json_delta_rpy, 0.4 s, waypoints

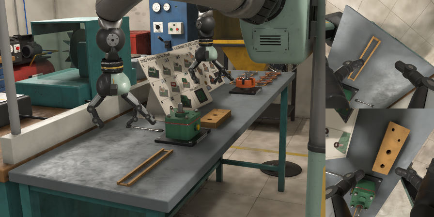R 406 -320 170, 0 0 -100, -91 -42 0, 60, tips 0 -40 137, 23 101 131, 0 38 138, -23 102 129. L 414 377 179, 1 0 -100, 87 49 1, 60, tips 0 40 137, 23 -102 129, 0 -38 138, -23 -101 131. Base. Camera -204 1329 511, 43 -87 -25, -90 -44 -4

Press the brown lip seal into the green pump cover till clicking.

{"right": {"position": {"x": -1.0, "y": -63.1, "z": 2.4}, "rotation": {"roll": -0.5, "pitch": 0.1, "yaw": -0.1}, "thumb": {"thumb_x": 0.0, "thumb_y": 0.3, "thumb_z": -0.2}, "index": {"index_x": 0.0, "index_y": 1.9, "index_z": -1.9}, "middle": {"middle_x": 0.0, "middle_y": -0.1, "middle_z": -0.2}, "ring": {"ring_x": 0.0, "ring_y": 0.3, "ring_z": -0.2}}, "left": {"position": {"x": -0.1, "y": -0.5, "z": 0.2}, "thumb": {"thumb_x": 0.0, "thumb_y": -0.4, "thumb_z": -0.3}, "index": {"index_x": 0.0, "index_y": 0.6, "index_z": 0.8}, "middle": {"middle_x": 0.0, "middle_y": 0.1, "middle_z": 0.1}, "ring": {"ring_x": 0.0, "ring_y": -3.0, "ring_z": -2.9}}, "base": {"forward": -0.1, "left": -0.1, "turn_left": 0.0}}
